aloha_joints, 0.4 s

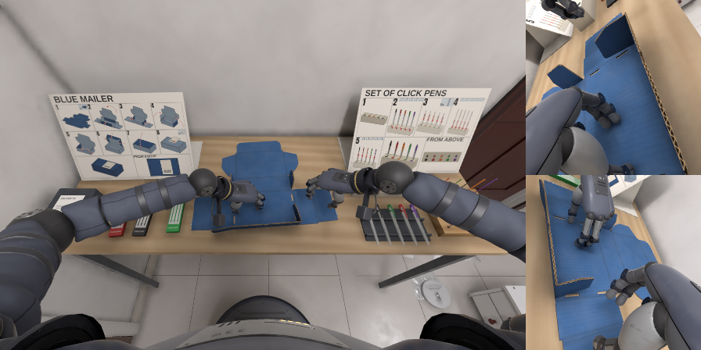R joints 35 61 -59 116 66 -43 -9, 438 -175 101, 3 6 -100, 56 83 7, 47, tips 15 16 125, 24 78 125, 6 77 125, -10 40 66, -21 39 59. L joints 45 37 -78 99 60 -43 -17, 452 50 17, 5 1 -100, -29 96 0, 53, tips 15 -12 125, 24 -80 125, 7 -80 125, -10 -40 66, -21 -39 59. Torso joints 769. Base. Head 0 54. Camera 117 0 671, 59 0 -81, 0 -100 0
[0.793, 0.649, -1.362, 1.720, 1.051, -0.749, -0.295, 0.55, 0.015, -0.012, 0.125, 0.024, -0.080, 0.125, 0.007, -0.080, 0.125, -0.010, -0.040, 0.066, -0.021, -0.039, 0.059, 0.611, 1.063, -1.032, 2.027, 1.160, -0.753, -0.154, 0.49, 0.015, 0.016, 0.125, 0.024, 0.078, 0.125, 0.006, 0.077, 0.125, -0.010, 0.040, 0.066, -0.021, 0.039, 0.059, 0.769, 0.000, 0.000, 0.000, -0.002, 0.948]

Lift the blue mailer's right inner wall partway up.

[0.772, 0.635, -1.376, 1.670, 1.060, -0.713, -0.333, 0.40, 0.016, -0.023, 0.124, 0.025, -0.087, 0.125, 0.007, -0.080, 0.125, -0.010, -0.040, 0.065, -0.021, -0.039, 0.059, 0.657, 1.024, -1.047, 1.773, 1.633, -0.823, -0.857, 0.49, 0.015, 0.016, 0.125, 0.023, 0.078, 0.126, 0.006, 0.077, 0.125, -0.010, 0.040, 0.066, -0.021, 0.040, 0.059, 0.767, 0.000, 0.000, 0.000, -0.002, 0.948]
